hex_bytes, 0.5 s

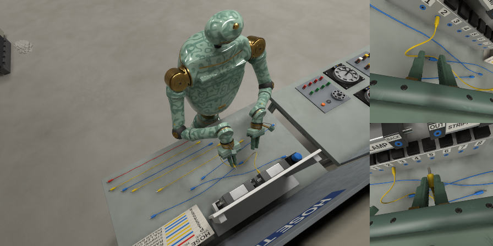R 202 929 273, 28 79 -55, -89 -1 -46, 11. L 360 1001 395, -2 71 -71, -80 -44 -41, 26. Base. Camera 1132, -6 86 50, 100 6 0

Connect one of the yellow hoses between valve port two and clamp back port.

87370592F800800800FFF804752541800800800C46800800800
